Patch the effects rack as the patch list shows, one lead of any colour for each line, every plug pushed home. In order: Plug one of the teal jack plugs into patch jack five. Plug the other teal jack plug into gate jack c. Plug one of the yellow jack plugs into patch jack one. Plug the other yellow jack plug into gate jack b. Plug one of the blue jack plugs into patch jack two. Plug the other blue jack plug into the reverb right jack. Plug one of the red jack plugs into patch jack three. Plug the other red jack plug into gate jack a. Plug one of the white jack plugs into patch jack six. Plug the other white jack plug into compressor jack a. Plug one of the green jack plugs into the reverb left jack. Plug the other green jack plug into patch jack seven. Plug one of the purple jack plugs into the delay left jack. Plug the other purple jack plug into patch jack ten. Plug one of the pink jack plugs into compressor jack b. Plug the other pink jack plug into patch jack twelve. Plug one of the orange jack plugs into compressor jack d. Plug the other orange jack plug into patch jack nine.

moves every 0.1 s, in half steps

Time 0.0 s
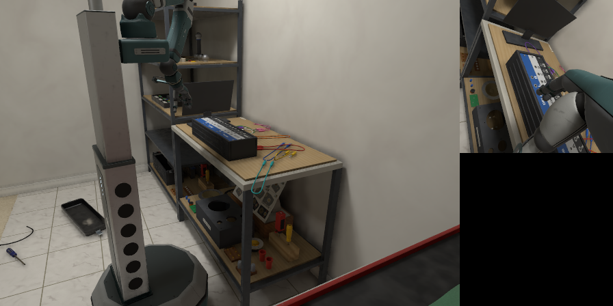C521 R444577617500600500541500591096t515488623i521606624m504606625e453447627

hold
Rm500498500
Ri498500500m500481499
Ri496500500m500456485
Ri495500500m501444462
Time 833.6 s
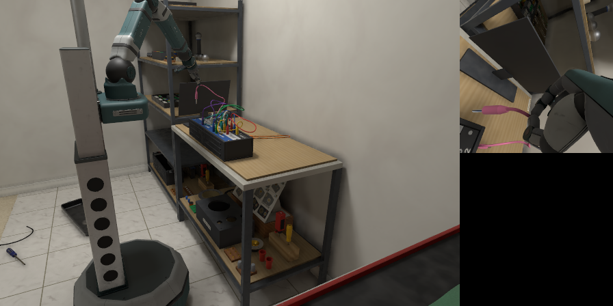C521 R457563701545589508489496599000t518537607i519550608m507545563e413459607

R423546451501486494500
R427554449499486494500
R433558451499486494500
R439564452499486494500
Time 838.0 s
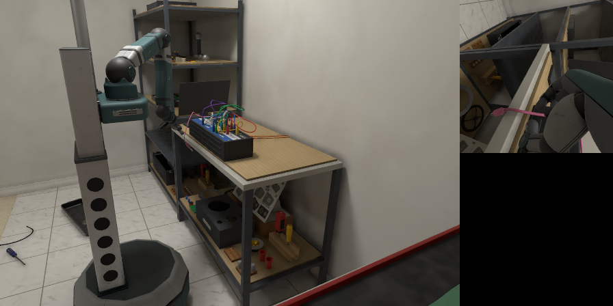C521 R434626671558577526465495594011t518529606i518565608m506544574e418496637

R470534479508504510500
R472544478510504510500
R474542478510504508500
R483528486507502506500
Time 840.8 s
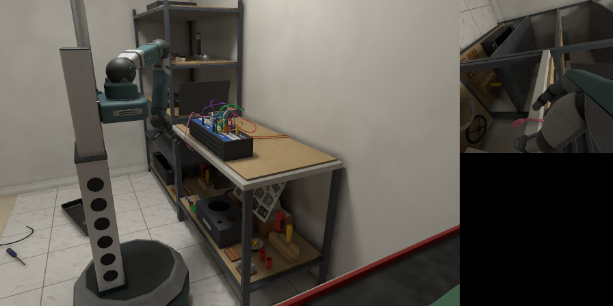C521 R427635666553579530469485594029t515514624i515572625m506544574e416509642

Rt500509500i500495500
Rt500509500i500497500
Rt501501499i501495499
Rt502514496i503482495m500500498
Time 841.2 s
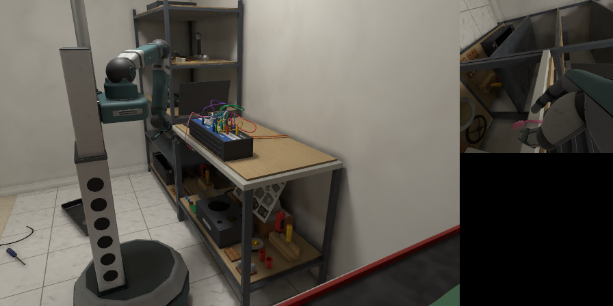C521 R427635666553579530469485594017t515524624i515567625m506544574e416509642

Rt500502500i500499500m500500501
Rt501515497i501488497m500500499
Rt499496502i498509503m500500501
Rt499498501
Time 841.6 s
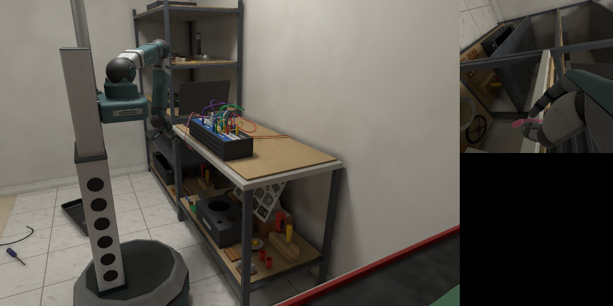C521 R427635666553579530469485594002t516533622i516557623m506544573e416509642

Rt499494502i499509502
hold
hold
hold
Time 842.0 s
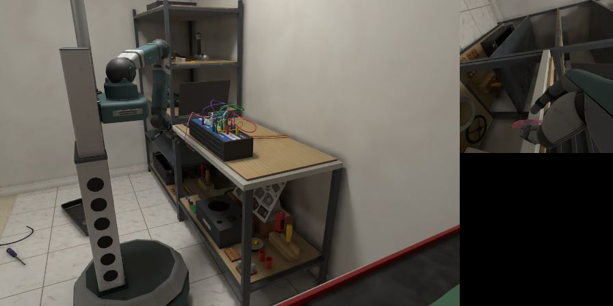C521 R427635666553579530469485594013t515527624i515566625m506544574e416509642

hold
R500502500
hold
hold
R500500498
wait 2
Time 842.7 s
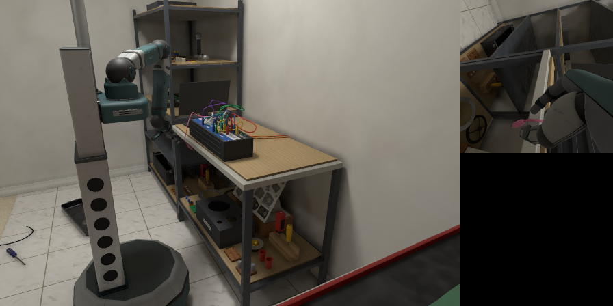C521 R427636666553579530469485594013t515527624i515566625m506544574e416509642

B493500500
B478500500
B463500500
R495496497500500500500 B455500500
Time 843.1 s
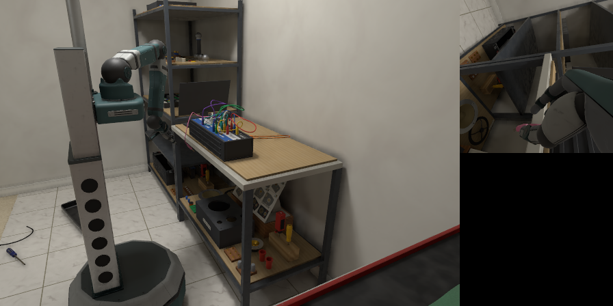C521 R420636663553579530469485594013t515527624i515566625m506544574e409509639

B458500501
B470500500
hold
hold
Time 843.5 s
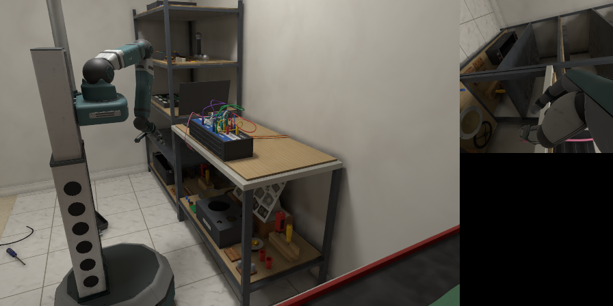C521 R408635657553579530469485594013t515527624i515566625m506544574e398509633

hold
hold
hold
hold
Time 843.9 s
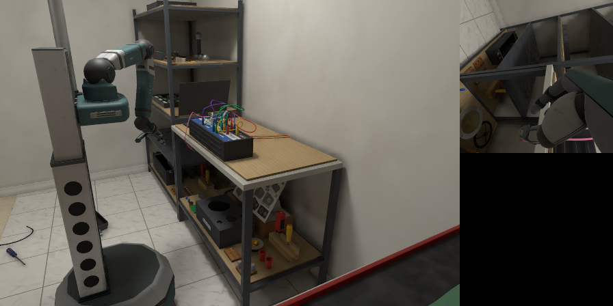C521 R409635658553579530469485594013t515527624i515566625m506544574e398509633

hold
R515512514506496489500
R529522527511494478500
R538530533512492472500
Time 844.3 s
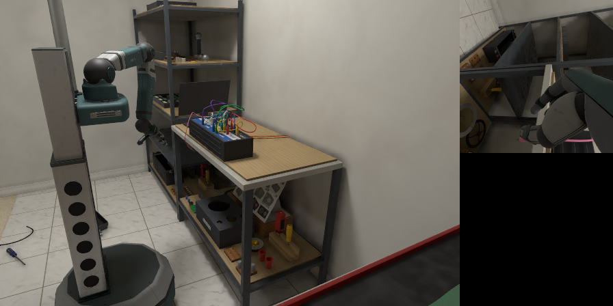C521 R412637660558574534466484593013t515527624i515566625m506544574e400514634

R539530535513492470500
R538530535513494470500
R538530535513494470500
R539530535513496470500
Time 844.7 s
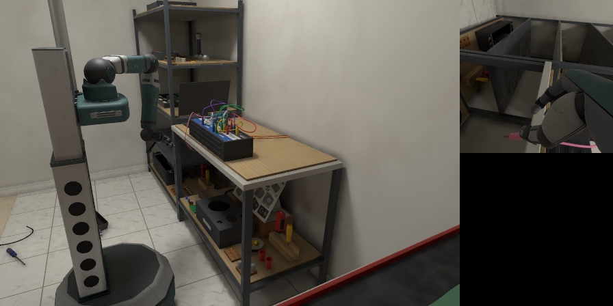C521 R420643668570557543458484589013t515527624i515566625m506544574e403527634

R539530535513496470500
R538530535513496470500
R534528532511498470500
R522518521506498481500
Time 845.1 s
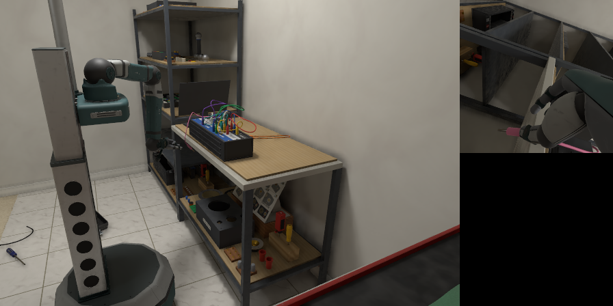C521 R428648676579537549453486587013t515527624i515566625m506544574e405541633

R509506508
hold
R500500500500500500500
R500500500
R502500500500500498500
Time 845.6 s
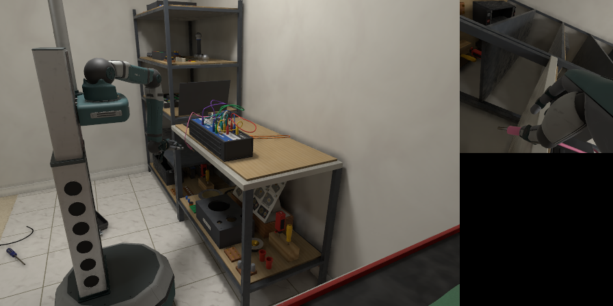C521 R430649677580534549452487587013t515527624i515566625m506544574e405543632

R515504507499500494500
R531508517501502488500
R537510520500504490500
R535506518500504492500
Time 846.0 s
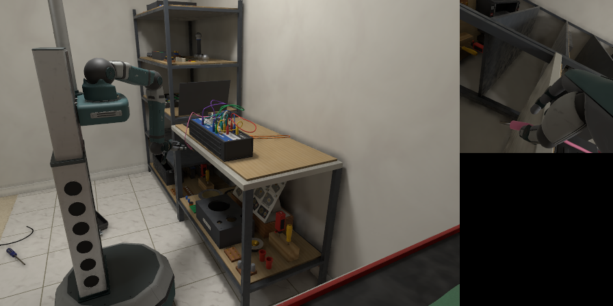C521 R435650680583529548452490587013t515527624i515566625m506544574e407546631

R532502515499504496500
R528498512
R517498508500502500500
hold
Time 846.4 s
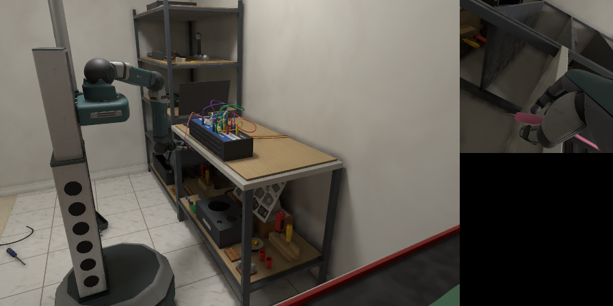C521 R440650682584527546454491589013t515527624i515566625m506544574e409546630

hold
hold
Rt500506500i500495500
hold
Rt500506500i500495500
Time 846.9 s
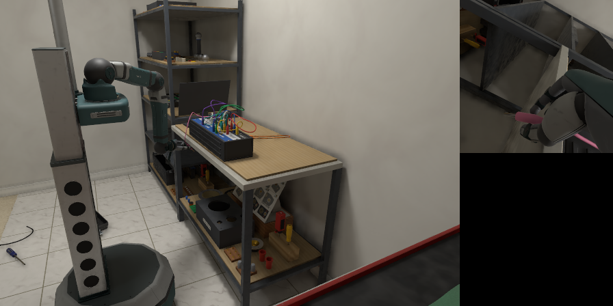C521 R440650682584527546454491589009t515530625i515564625m506544574e409546630

Rt500505500i500495500
R500500500t500505500i500495500
Rt500501499i500498499
Rt501509497i502491497m500500499
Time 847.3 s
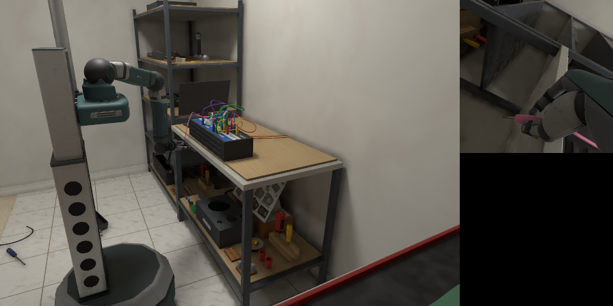C521 R440650682584527546454491589003t515534625i515560626m506544574e409546630

Rt502517493i503483493m500500497
Rt503523491i504478491
Rm500500497
Rm500500497
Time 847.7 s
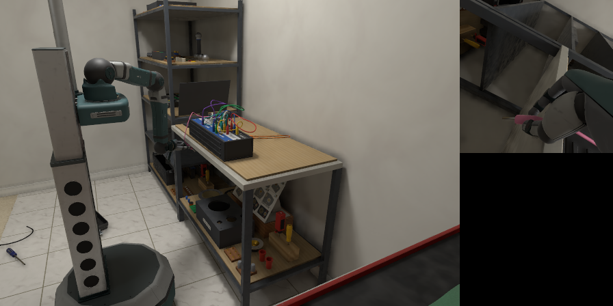C521 R440651682584527546454491589000t515536624i516558625m506544571e409546630

Rt502519493i503482492m500500497
Rt502512496i502489496m500500497
Rt501509497i501492497m500500497
Rm500500497
